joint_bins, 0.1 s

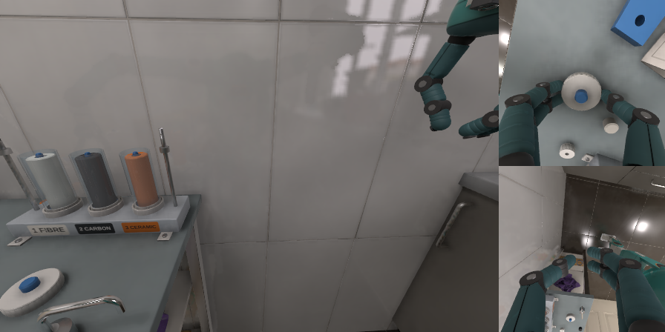R joints 94 80 -73 115 -76 89 44, 401 -262 1043, 0 -1 -100, -98 -21 0, 16, tips 0 -17 145, 12 16 147, -12 16 147. L joints 54 90 -76 78 -77 60 23, 386 587 819, 0 0 -100, 90 43 0, 53, tips 0 35 145, 12 -34 146, -12 -34 146. Torso joints 484. Base. Camera 201 -4 1076, 92 -4 -39, -5 -100 0

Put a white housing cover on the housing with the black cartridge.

128 128 128 128 128 128 128 32 128 128 128 128 128 128 128 128 128 132 130 130 134 126 133 134 77 128 128 128 128 128 128 128 128 128 128 128 128 128
